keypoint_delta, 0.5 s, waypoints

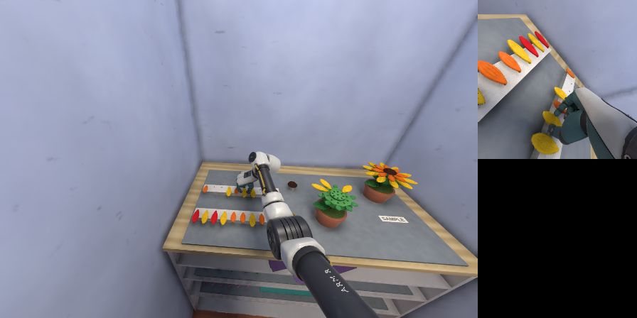R 31 579 586, 3 98 21, -100 0 10, 8, tips 15 31 124, 15 64 126, 7 44 73, -10 40 64, -21 39 58. Base. Head -10 31. Camera 626, 0 55 84, 100 -1 0

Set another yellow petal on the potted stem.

R501490500492499501508499499t500508499i501491498m500500495r500500496l500501496 E500500
